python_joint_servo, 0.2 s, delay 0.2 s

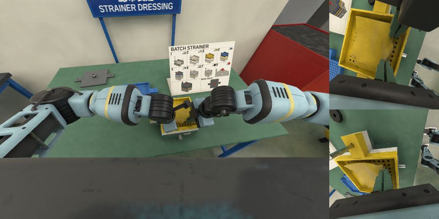R joints 97 47 -95 125 -114 65 159, 414 -121 116, 21 29 -93, -94 -18 -27, 2. L joints 91 17 -90 115 53 -83 19, 404 -35 117, 31 -22 -93, -94 -20 -27, 3. Torso joints 464. Base. Head 0 54. Camera 149 0 572, 58 0 -81, 0 -100 0
right.servo_j([1.700, 0.820, -1.654, 2.189, -1.997, 1.139, 2.780])
right.gripper.move(0.002)
left.servo_j([1.596, 0.290, -1.568, 2.010, 0.921, -1.443, 0.328])
left.gripper.move(0.003)
torso.move(0.464)
base.move(0.000, 0.000, 0.000)
head.move(-0.001, 0.950)

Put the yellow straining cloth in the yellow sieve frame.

right.servo_j([1.699, 0.826, -1.654, 2.190, -1.995, 1.137, 2.775])
right.gripper.move(0.000)
left.servo_j([1.595, 0.283, -1.569, 2.006, 0.920, -1.444, 0.329])
left.gripper.move(0.001)
head.move(-0.003, 0.950)
